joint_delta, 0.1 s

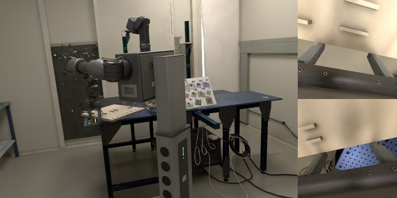R joints 95 40 -116 101 -68 -1 62, 510 -315 110, -1 -2 -100, 100 -4 0, 102. L joints 97 2 -121 86 -61 9 -97, 526 55 110, -1 2 -100, -100 4 1, 102. Torso joints 790. Base. Camera -849 1140 574, 61 -77 -20, -79 -61 -7

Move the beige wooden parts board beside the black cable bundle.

R499499512508517508504501 L499498516503517495513499 B437497550
